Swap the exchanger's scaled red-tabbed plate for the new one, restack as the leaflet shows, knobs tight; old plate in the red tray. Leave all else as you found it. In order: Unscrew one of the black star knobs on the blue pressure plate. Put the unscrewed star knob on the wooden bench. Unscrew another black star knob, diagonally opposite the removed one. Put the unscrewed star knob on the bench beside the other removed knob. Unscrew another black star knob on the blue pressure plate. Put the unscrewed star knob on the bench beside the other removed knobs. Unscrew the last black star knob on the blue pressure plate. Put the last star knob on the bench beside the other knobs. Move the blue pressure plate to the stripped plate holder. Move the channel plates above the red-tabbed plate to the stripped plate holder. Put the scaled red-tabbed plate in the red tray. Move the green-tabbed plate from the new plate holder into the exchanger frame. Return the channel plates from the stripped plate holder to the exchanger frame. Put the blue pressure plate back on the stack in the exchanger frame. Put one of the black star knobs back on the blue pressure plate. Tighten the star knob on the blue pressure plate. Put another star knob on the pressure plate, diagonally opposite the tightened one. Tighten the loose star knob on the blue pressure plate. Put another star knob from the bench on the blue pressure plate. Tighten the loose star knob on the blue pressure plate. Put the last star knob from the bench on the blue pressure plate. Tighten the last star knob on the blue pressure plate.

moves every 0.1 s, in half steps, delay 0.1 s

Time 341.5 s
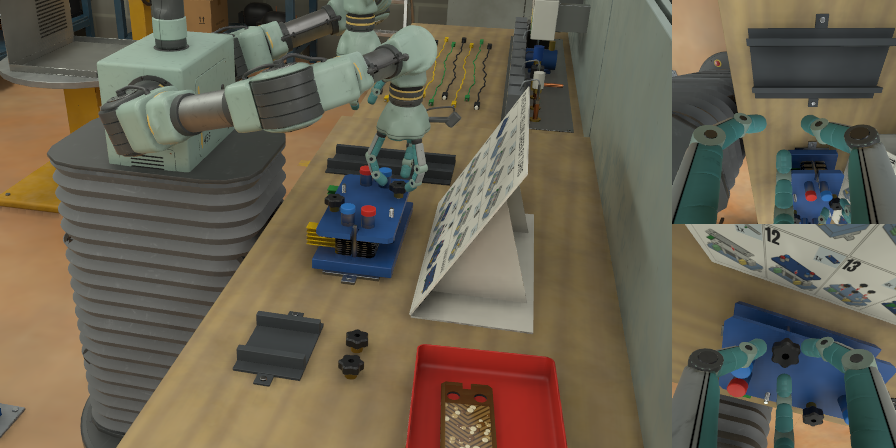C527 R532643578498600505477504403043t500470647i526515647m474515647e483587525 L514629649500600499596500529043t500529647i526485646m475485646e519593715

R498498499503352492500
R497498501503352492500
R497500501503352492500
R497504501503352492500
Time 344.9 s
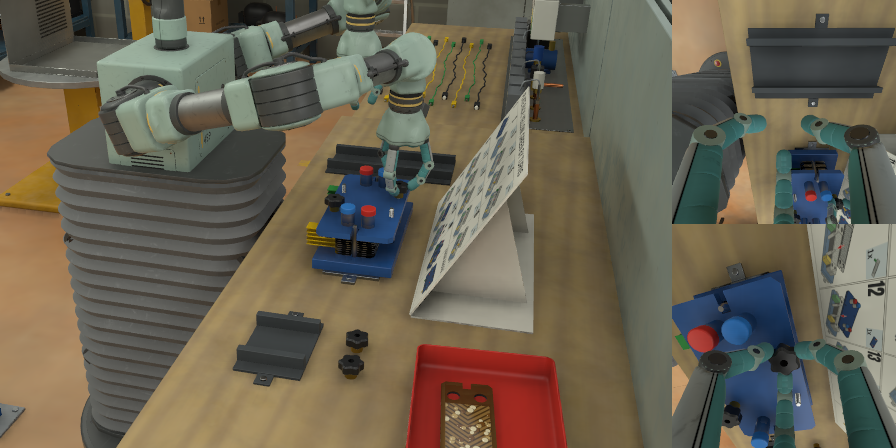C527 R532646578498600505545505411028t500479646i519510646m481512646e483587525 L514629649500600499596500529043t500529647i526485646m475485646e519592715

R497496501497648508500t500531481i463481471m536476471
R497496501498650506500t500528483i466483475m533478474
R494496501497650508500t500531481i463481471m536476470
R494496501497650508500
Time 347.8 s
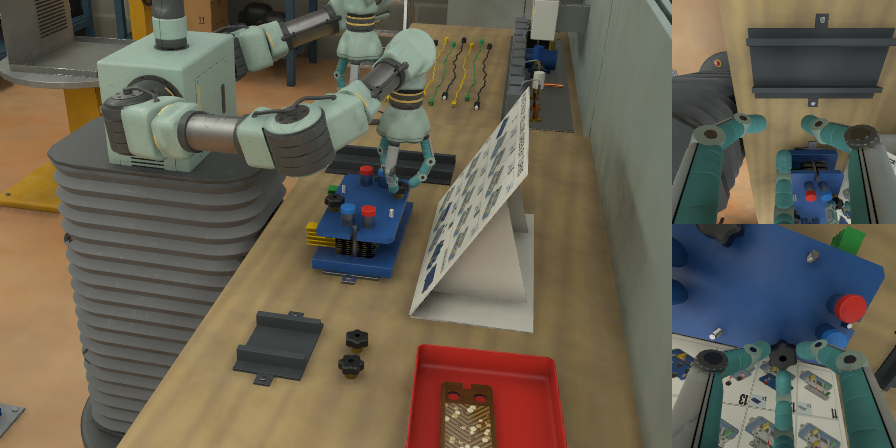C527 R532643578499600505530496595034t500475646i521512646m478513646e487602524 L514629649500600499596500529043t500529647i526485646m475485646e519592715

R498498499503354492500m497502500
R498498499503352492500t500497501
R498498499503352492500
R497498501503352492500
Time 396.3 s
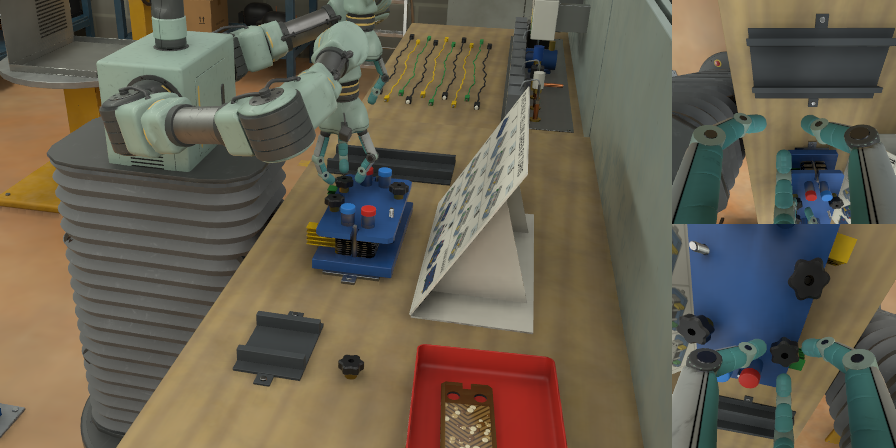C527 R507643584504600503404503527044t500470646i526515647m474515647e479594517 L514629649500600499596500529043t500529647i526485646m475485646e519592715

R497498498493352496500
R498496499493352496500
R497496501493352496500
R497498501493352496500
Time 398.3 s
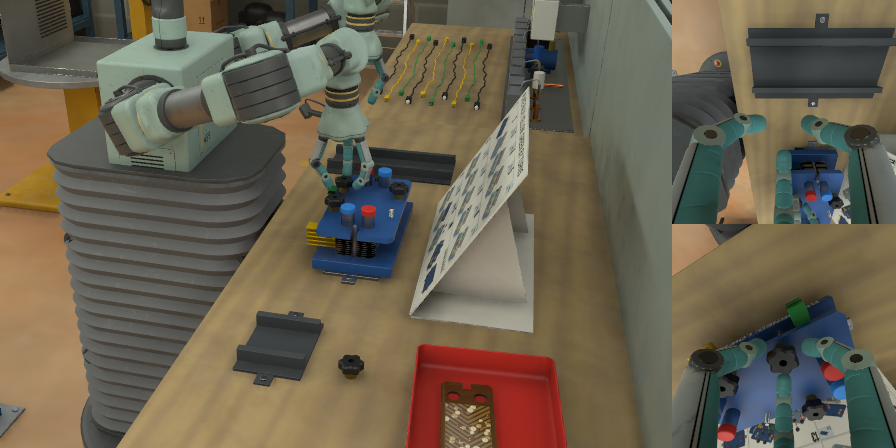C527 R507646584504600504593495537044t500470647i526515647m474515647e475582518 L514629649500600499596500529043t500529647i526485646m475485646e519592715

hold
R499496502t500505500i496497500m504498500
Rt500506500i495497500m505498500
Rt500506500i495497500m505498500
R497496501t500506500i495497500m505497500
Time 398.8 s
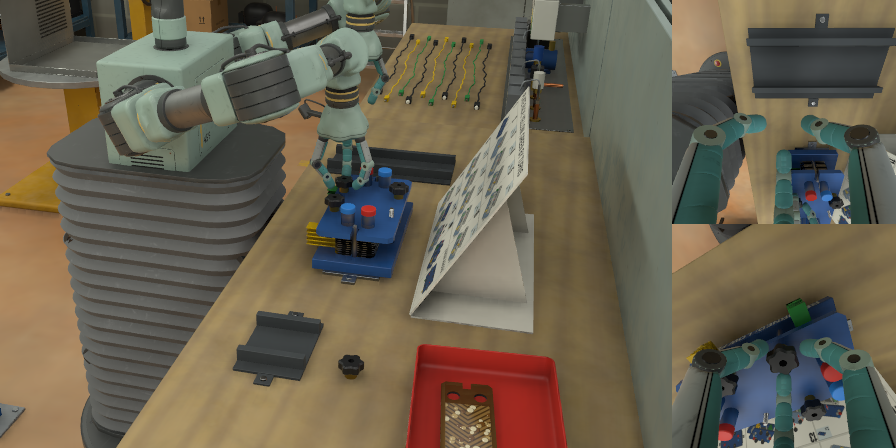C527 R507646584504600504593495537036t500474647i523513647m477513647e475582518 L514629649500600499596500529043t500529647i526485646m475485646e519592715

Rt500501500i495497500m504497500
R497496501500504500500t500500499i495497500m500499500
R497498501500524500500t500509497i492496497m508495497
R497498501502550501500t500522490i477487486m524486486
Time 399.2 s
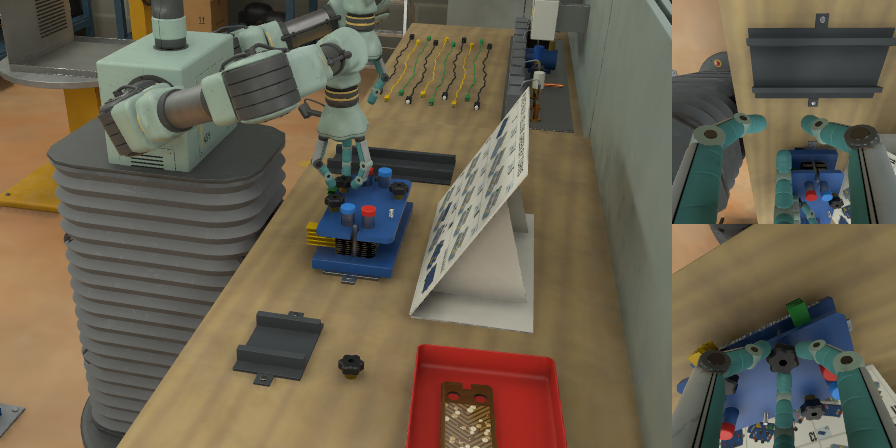C527 R507646584504600504593495536032t500475647i519511648m478512648e475581518 L514629649500600499596500529043t500529647i526485646m475485646e519592715

R497498501503586502500t500528486i470483479m531482479
R498498499505616503500m530481479
R500496500507638504500t500525487m529481480
R497496501507646504500
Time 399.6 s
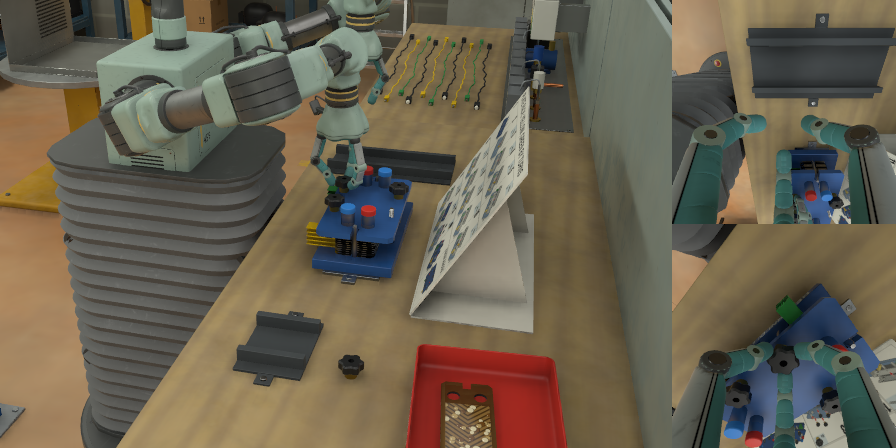C527 R507646584504600503599496489028t500478647i518510647m481513646e475583518 L514629649500600499596500529043t500529647i526485646m475485646e519592715

R497496501507650504500t500528485i468482476m532479477
R497496501507648504500t500527486i468483477m531479478
R497496501507648504500t500528485i467482476m532479477
R496496502507648504500t500526486i469483477m530480479
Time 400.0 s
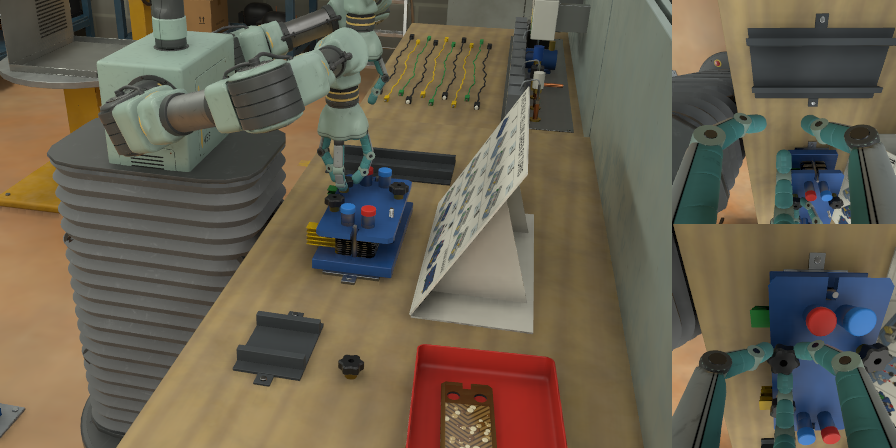C527 R507646583504600503559500419028t500478647i518510647m481513646e476586517 L515629649500600500596500529043t500529647i526485646m475485646e519592715

R496496502507650504500t500529484i466481474m533478475
R496496502507650504500t500532481i463480469m536476471e511530498
R496496502508648506500t500533480i461479467m537475469
R496496502507648504500
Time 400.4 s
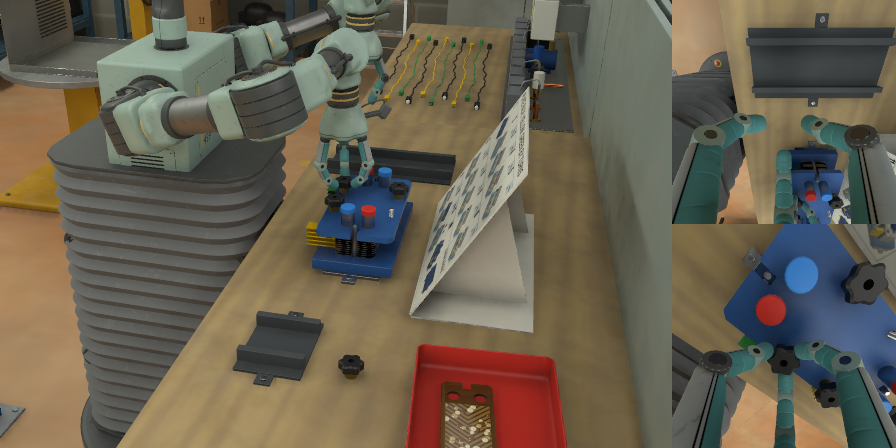C527 R507646583504600503479503402027t500478647i518510646m481513646e478590517 L514629649500600500596500529043t500529647i526485646m475485646e519592715

R496496502507648504500
R497496505507648504500
R497496505507648504500
R497496505508648503500
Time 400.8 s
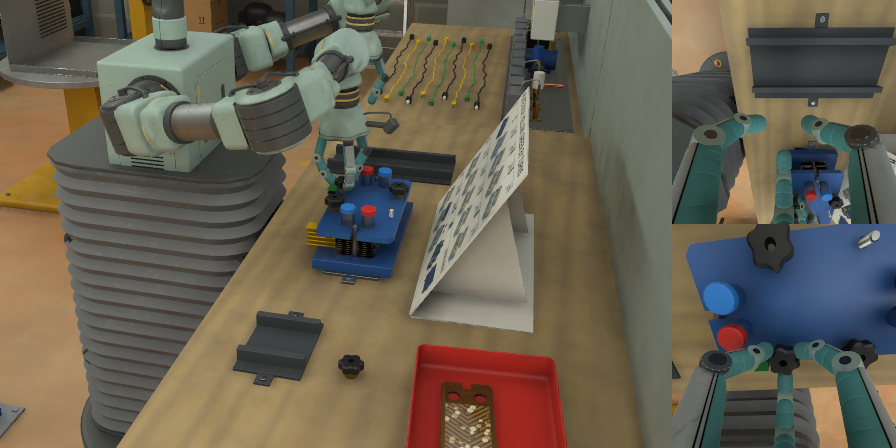C527 R507646583504600502413504450027t500478647i518510646m481513646e479594517 L514629649500600500596500529043t500529647i526485646m475485646e519592715

R497496505508648503500
R497496505508648503500
R498496506507648504500
R498496506507648504500
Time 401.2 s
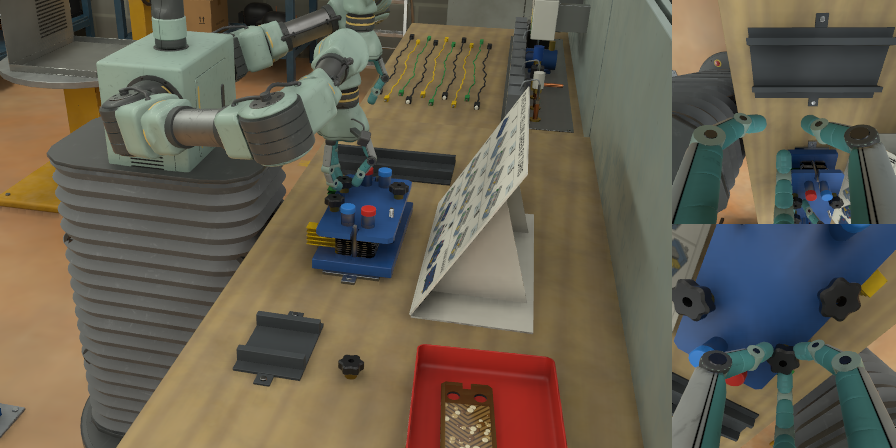C527 R506646583504600503405503531027t500478647i518510646m481512646e480598517 L514629648500600500596500529043t500529647i526485646m475485646e519592715

R499496504507650504500
R499496504506650502500
R499496504506648502500i462480468m537475469
R501496506506640502500
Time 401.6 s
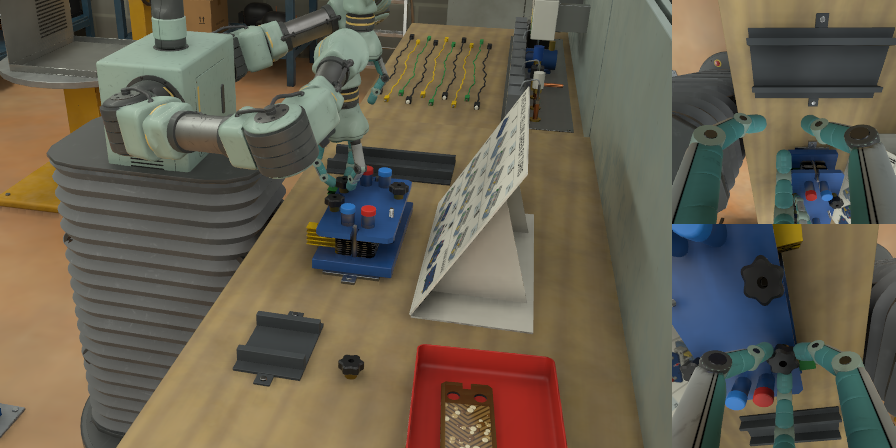C527 R506646583503600503460499591027t500478647i517510646m480512646e482603517 L514629649500600500596500529043t500529647i526485646m475485646e519592715

R502496504506602502500
hold
hold
hold
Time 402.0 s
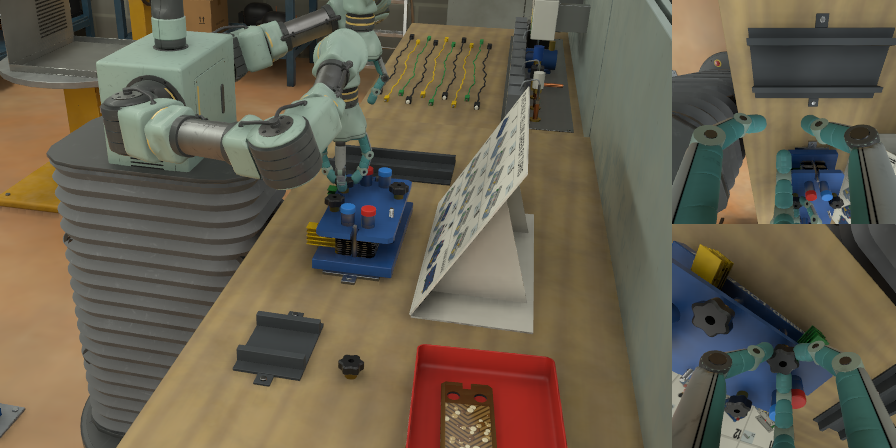C527 R506646583503600503513496599027t500478647i517510646m480512646e483606518 L514629649500600500596500529043t500529647i526485646m475485646e519592715

R501496503501500498500
hold
hold
R501492503t500518492i479488488m522486488
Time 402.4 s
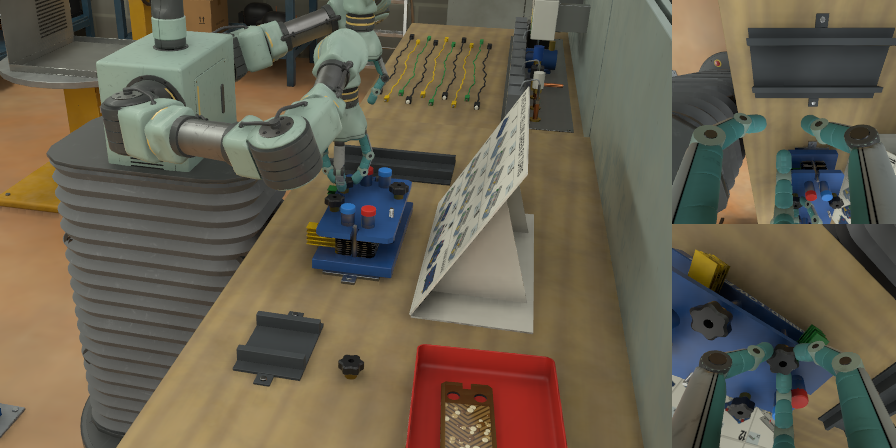C527 R506646583503600503514496599027t500478647i517511646m480511646e483606518 L514629649500600500596500529043t500529647i526485646m475485646e519592715

R501486503501494498500t500501500i499500500m501500500
R501480503499476497500t500499500i501501500m499501500
R501478503498450496500t500498500i502501500m498501500
R501482503496412495500t500497499i502501499m497502499e496476499
R499490502496382495500t500495499i506503499m495503499
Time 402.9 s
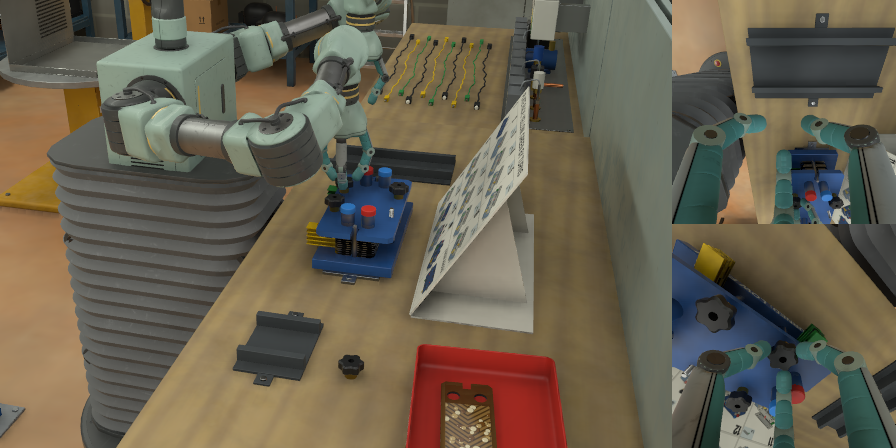C527 R507644584504600503499497600033t500474647i520512647m478513647e483603518 L514629649500600500596500529043t500529647i526485646m475485646e519592715

R498496499495362497500t500495499i506503500m496502500
R498496499493354496500t500497500m498501500
R498498499493352496500
R497498501494350494500
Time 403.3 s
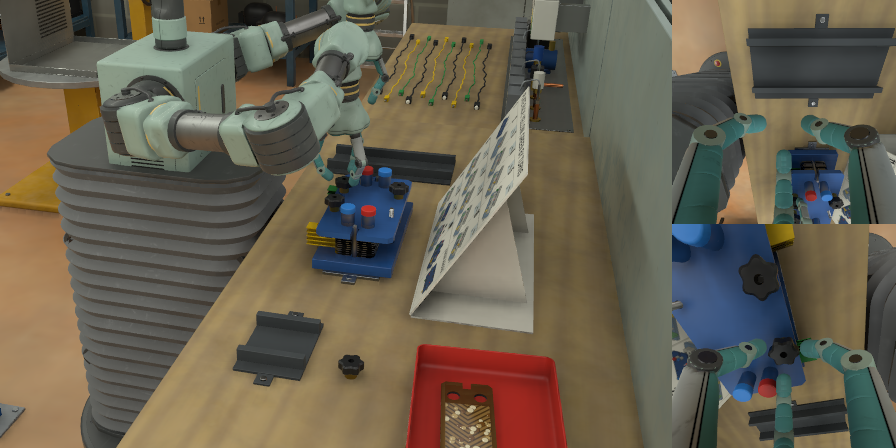C527 R507643584504600503431500572043t500470646i525515646m474515647e481598517 L514629649500600499596500529043t500529647i526485646m475485646e519593715

R497498501494352494500
R497498501494352494500
R497496501493352496500
R497498501493352496500
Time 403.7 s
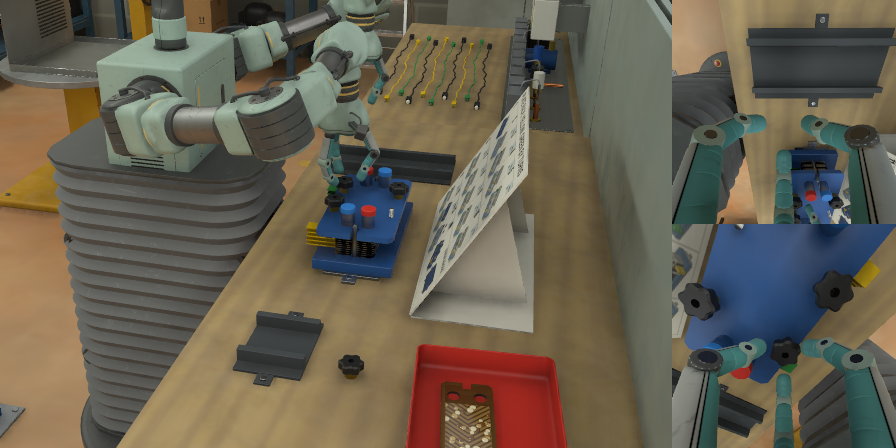C527 R507644584504600503400504497044t500470647i525515646m474515647e479593517 L514629649500600499596500529043t500529647i526485646m475485646e519593715

R498496499493352496500
R498498499495352497500
R498498499496350495500
R497498501496350495500
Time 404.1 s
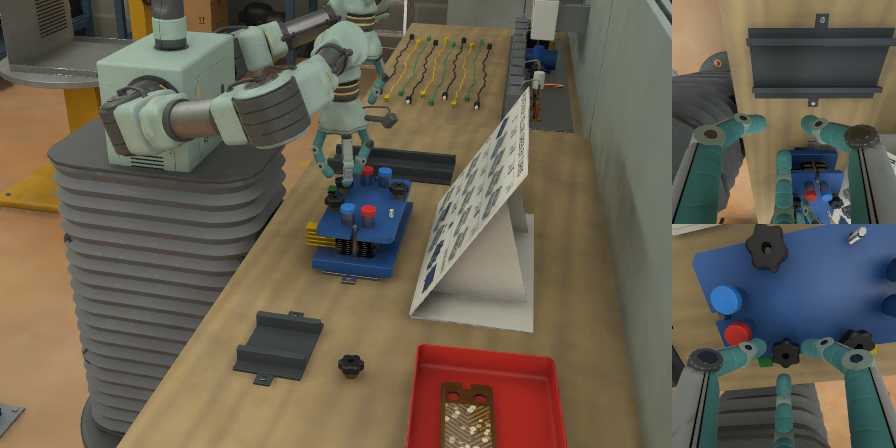C527 R507643584504600503436505424044t500470647i525515646m474515647e478589517 L514629649500600499596500529043t500529647i526485646m475485646e519593715

R497498501494352494500
R497496501494352494500
R497496501494352494500
R497498501493352496500
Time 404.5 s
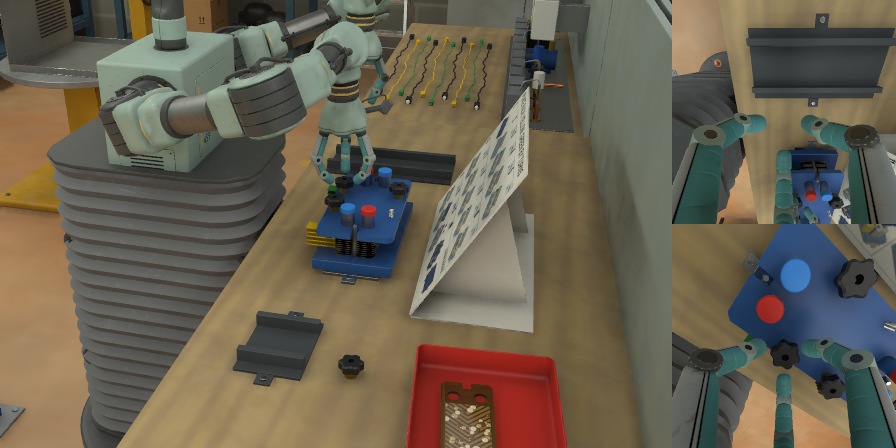C527 R507643584504600503514503401044t500470647i525515646m474515647e476585517 L514629649500600499596500529043t500529647i526485646m475485646e519593715

R498498499493352496500
R498498499493352496500
R498500499493352496500
R497504501494352494500
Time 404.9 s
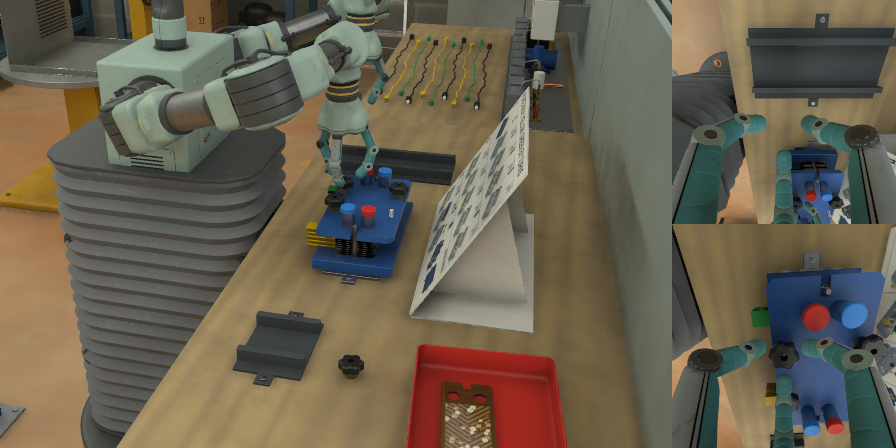C527 R507644584504600503583499444044t500470647i525515646m474515647e475583518 L514629649500600499596500529043t500529647i526485646m475485646e519593715

R497510501494350494500
R497516501495358497500
R498512499497398498500
R498508499498444499500
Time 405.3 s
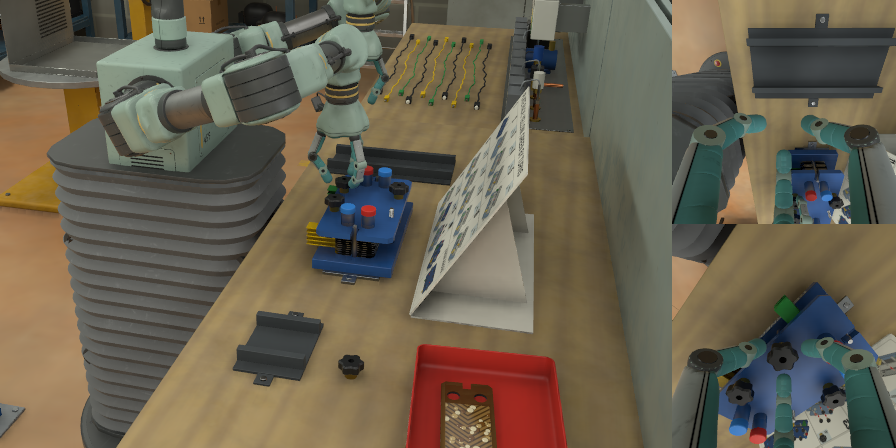C527 R507645584504600503597495523044t500470647i525515646m474515647e475582518 L514629649500600499596500529043t500529647i526485646m475485646e519593715

hold
R497498501
hold
hold
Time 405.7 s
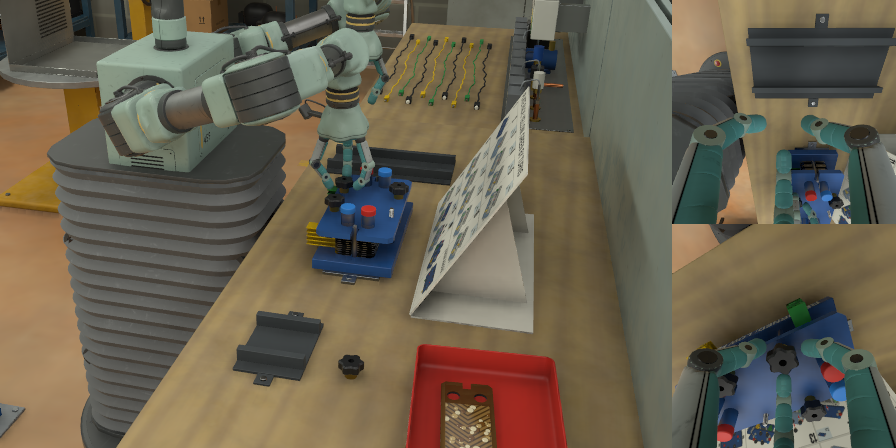C527 R507646584504600504593495537044t500470647i525515646m474515647e475582518 L514629649500600499596500529043t500529647i526485646m475485646e519593715

hold
R497498501498500499500t500504500i497498500m504498500
Rt500505500i496497500
Rt500505500m504498500
Rt500505500i496497500m504498500
Rt500505500i496498500m504498500
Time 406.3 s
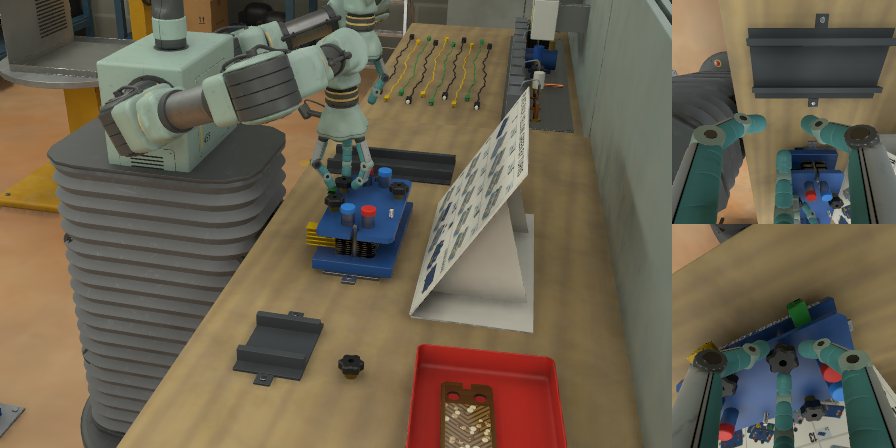C527 R507646584504600503593495537036t500474647i522513646m477513647e475582518 L514629649500600499596500529043t500529647i526485646m475485646e519593715

R498498499500504500500t500500499i496498500m501500500
R499498502502524501500t500499500i496498500
R499498502502550501500t500513494i485492492m516490492
R497498501503586502500t500524489i474485483m528483483
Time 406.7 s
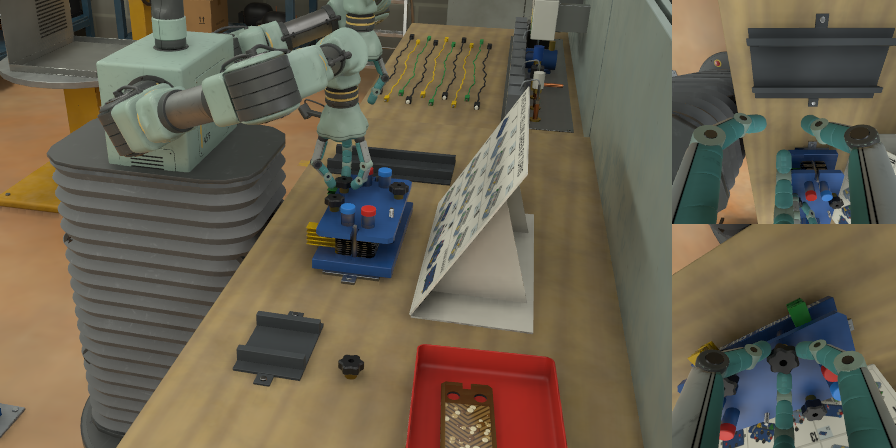C527 R507646584504600503595495532032t500475647i519511647m479513647e475582518 L514629649500600499596500529043t500529647i526485646m475485646e519593715

R498498499505616503500t500526487i472485481m530482480
R498496499507638504500m529482481
R497496501507646504500
R497496501505648503500t500525487i471484480m529480480
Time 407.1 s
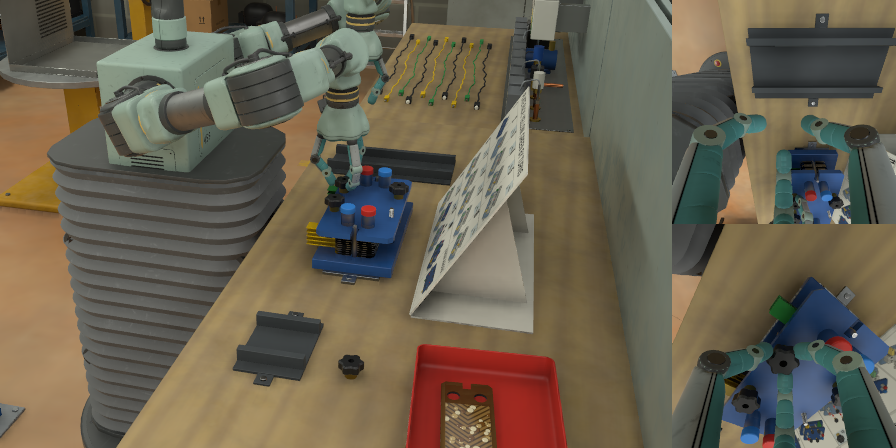C527 R507646584504600503595497469028t500478646i518509646m481513646e476584518 L514629649500600499596500529043t500529647i526485646m475485646e519593715

R497498501507648504500t500528484i467484475m532477475
R497496501507650504500t500524488i472486482m527480482
R496496502507650504500t500527486i469484478m530478478
R496496502507650504500t500530483i466482474m533477474e511528498
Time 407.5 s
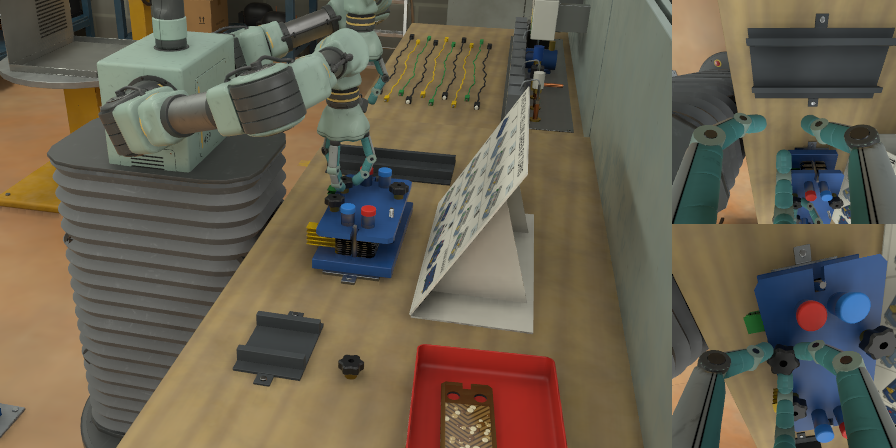C527 R507646583504600503541501409028t500478646i518510646m481513646e477587517 L515629649500600500596500529043t500529647i526485646m475485646e519593715

R496496502507648504500t500532480i463480469m536475470
R496496502507648504500
R496496502508648503500
R495496504508648503500
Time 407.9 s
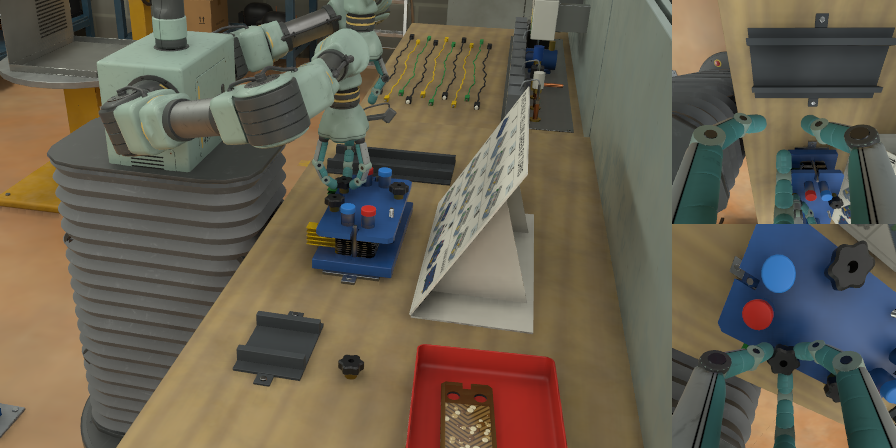C527 R507647583504600502460504409027t500478646i518510646m481513646e478591517 L515629649500600500596500529043t500529647i526485646m475485646e519592715

R495496504508648503500
R497496505507648504500
R497496505507648504500
R498496506507648504500i463482470m535475470
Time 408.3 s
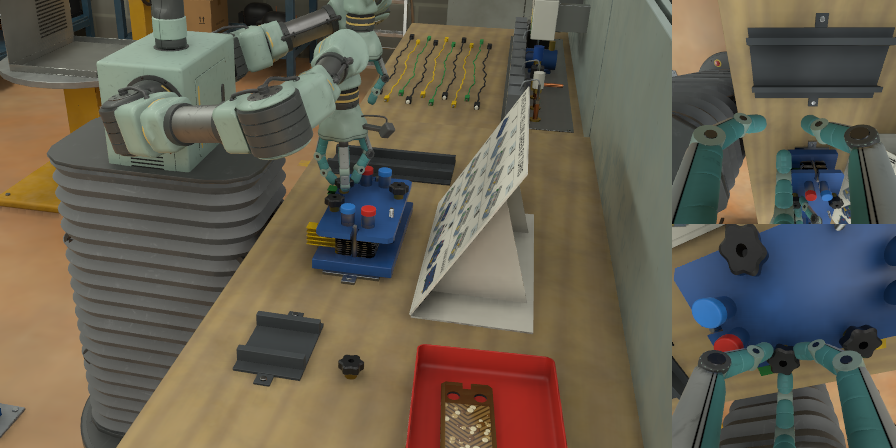C527 R507647583504600503405504469027t500478646i518509645m481512646e480595517 L514629648500600500596500529043t500529647i526485646m475485646e519592715

R498496506506648502500
R498496506506650502500
R498496506506650502500
R499496504508648503500e513542506
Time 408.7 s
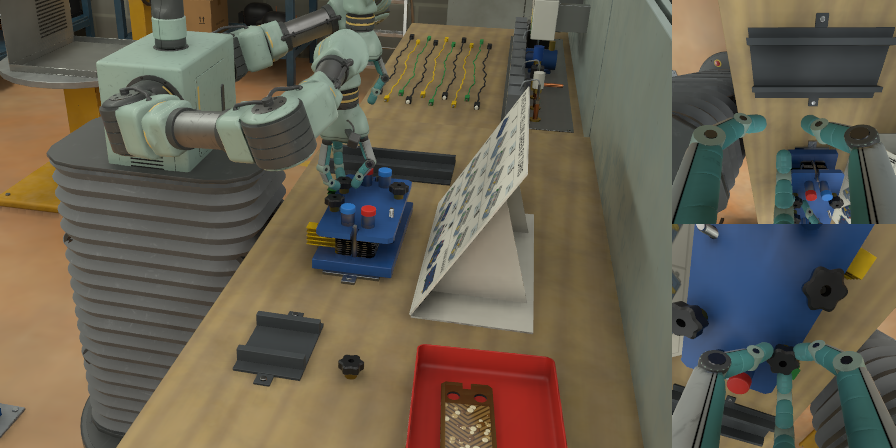C527 R506647583504600502413502550027t500478646i517510645m480512646e481600517 L514629648500600500596500529043t500529647i526485646m475485646e519592715

R501496506508648503500
R501496506508648503500i464481472m536475470
R501496506508648503500
R502496504508648503500
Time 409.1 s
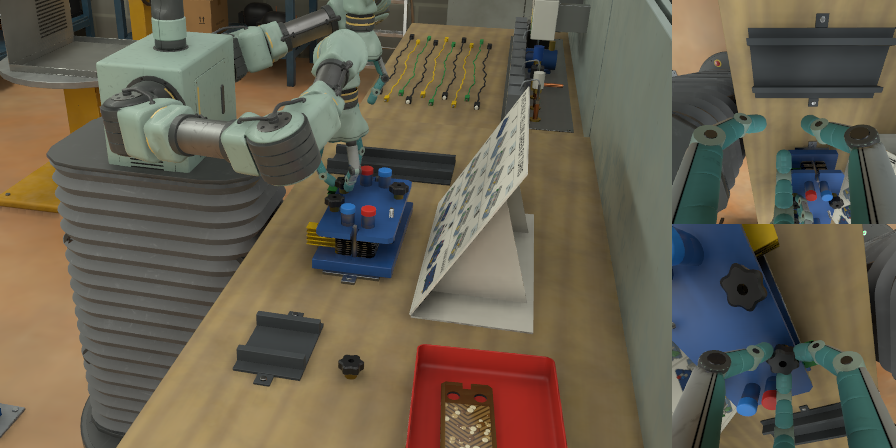C527 R506647583504600503478498598027t500478646i518508645m482513646e483606518 L514629649500600500596500529043t500529647i526485646m475485646e519593715

R501498503507642504500i461485471m532471470
R502496504503604502500i461490472m530467469
R501496503502560501500i460493473m529464469
hold
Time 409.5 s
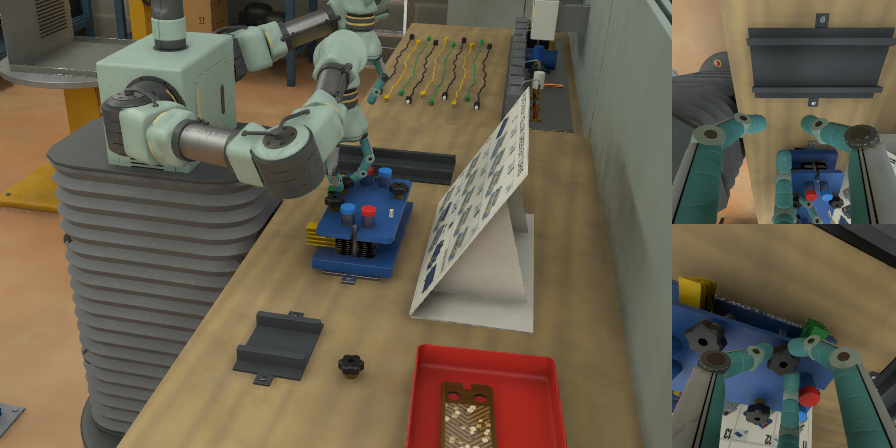C527 R506647583504600503544496590027t500479645i520502644m486518645e484610519 L514629649500600500596500529043t500529647i526485646m475485646e519593715

Ri460496474m527462469
hold
Rt501532481i459497474m526460469
Rt500517492i477494488m519477485
